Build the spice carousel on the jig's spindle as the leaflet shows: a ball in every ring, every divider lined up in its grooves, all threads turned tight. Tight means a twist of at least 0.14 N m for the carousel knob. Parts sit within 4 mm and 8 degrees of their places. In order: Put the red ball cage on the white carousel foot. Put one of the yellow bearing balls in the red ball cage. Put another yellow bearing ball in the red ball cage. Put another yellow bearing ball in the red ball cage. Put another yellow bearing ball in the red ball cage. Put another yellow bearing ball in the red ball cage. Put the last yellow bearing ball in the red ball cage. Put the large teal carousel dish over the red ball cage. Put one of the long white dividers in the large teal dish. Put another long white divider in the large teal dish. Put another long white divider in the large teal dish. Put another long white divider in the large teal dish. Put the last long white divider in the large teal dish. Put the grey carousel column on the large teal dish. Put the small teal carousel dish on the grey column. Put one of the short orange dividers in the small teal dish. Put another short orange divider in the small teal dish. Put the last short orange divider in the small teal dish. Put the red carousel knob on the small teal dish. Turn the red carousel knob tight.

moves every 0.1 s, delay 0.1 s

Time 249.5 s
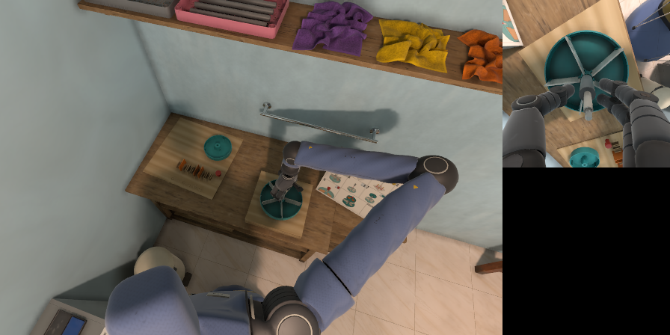C561 R537795377499600499426499433041t500468676i515532678m485531678e625665333

R497482499
R485481505500502500500
R469487513500505500500
R457499522500508499500e464492536
R454509528500509500500e458497539
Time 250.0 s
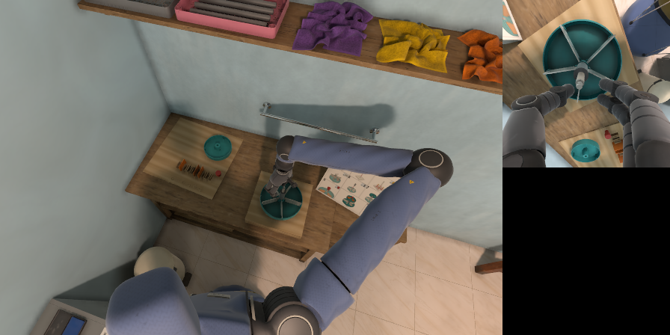C561 R526789383500600499421499438042t500467676i515532678m485531678e615661342

R455514533500509500500
R459515535501508500500
R460514538501508501500
R460513540501508501500e458512530
R461513540501508500500e455511529
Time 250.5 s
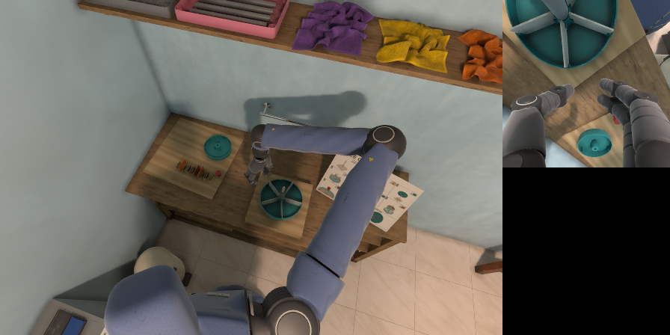C561 R504798403500600499412499452042t500467676i515532678m485531678e591664361

R461513542501508500500e455514527
R462513542501508501500e459517523
R463514543502507501500e455516522
R464513542502507500500
R463512542502508500500
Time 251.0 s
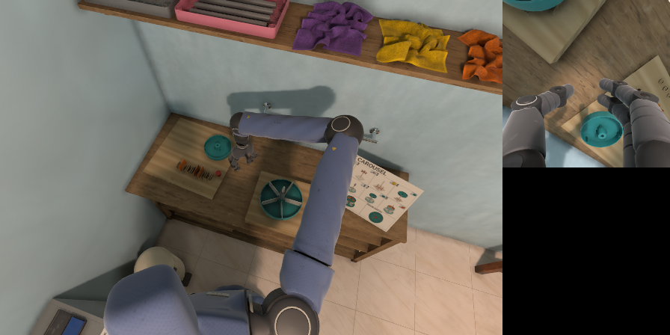C561 R483806427500600499406499465042t500467676i515532678m485531678e565671375

R463512542501508500500
R463512543501507500500
R462512543502507500500e444520513
R462511543502507500500e442519510
R463510541502507500500
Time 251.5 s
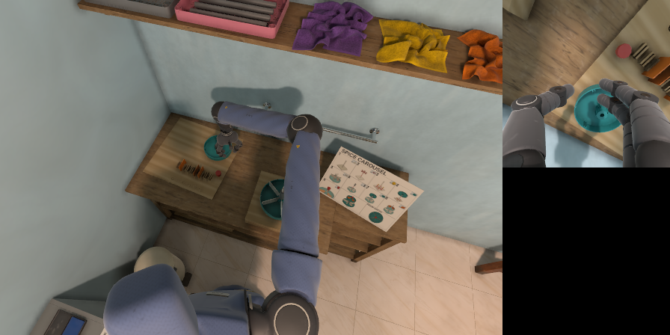C561 R463813451500600498402499478042t500467676i515532678m485531678e535681383

R464509539502506500500
R469510534502505500500
R476511527502504499500
R486512516
R494511507502501500500
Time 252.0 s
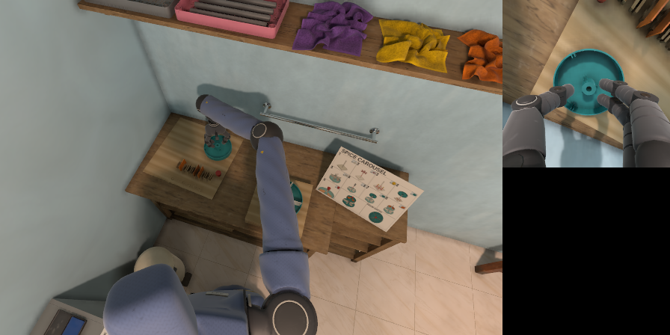C561 R447820467500600499401500487042t500467676i515532678m485531678e507693383

R500508501
hold
R500499499
hold
R499499499
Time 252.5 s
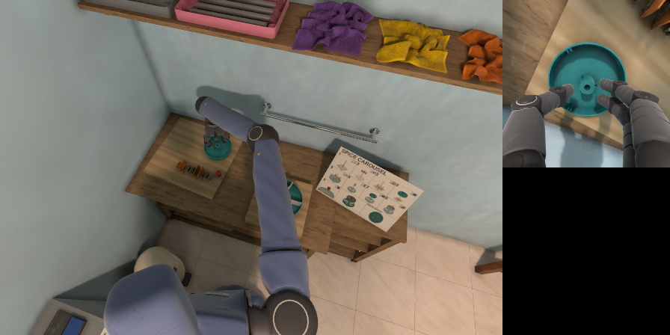C561 R447822468500600500401500487042t500467676i515532678m485531678e507695383

hold
hold
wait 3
R501498498
hold
hold
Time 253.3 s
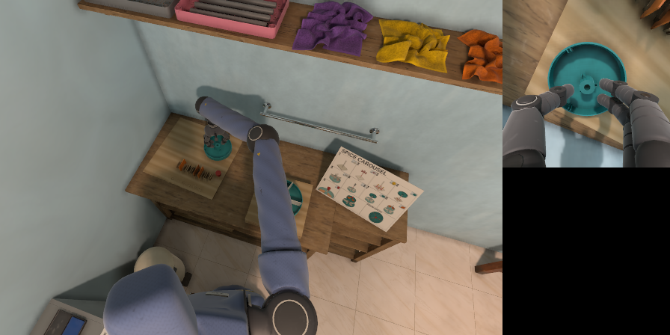C561 R448822468500600500401500487042t500467676i515532678m485531678e508695384

hold
R499506499500501500500
R499514500
R499517500
R500513500
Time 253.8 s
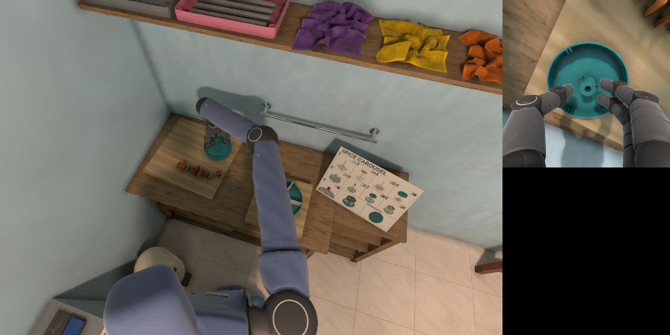C561 R448827468500600500401500488042t500467676i515532678m485531678e505699383

R500506499500500499500
hold
hold
hold
Rt500504500i500495500m500495500
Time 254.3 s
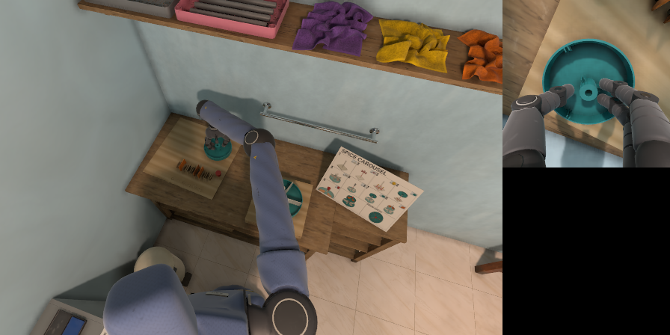C561 R448829468500600500401500488042t500467676i515532678m485531678e504701383

Rt500505500i500494500
Ri500494500m500495500
Rt500505500i500494500m500495500
Rt500505500i500494500m500495500
Rt500505500i500494500m500495500
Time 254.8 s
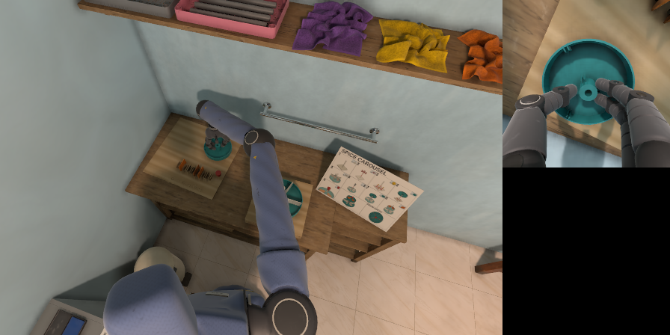C561 R448830468500600500401500488027t500474676i515524679m485524678e504701383

Rt500505500i500494500m500494500
R500499498t500501499i500498499m500499499
Rt500508497i500493497m500494497
Rt500516494i500487495m500488495
Rt500521491i500484493m500484494
Rt500520492i500484494
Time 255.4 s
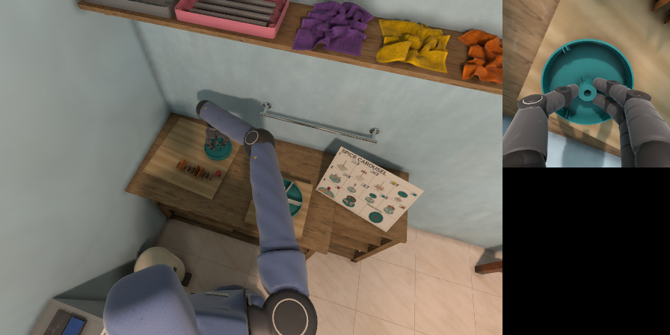C561 R448830468501600500401500488021t500477676i515520678m485521677e504701383

Ri500484494m500484495
hold
hold
R500488498
R501477497e500486500
R507465490
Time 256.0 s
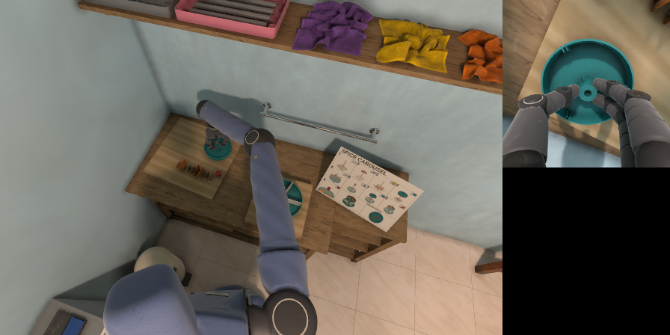C561 R448827468501600500401501488020t500478676i515520678m485521678e506697383

R514459481500499500500
R524462470499497501500
R531467462499496500500
R534471460499496500500e554473495
R534472460499495500500
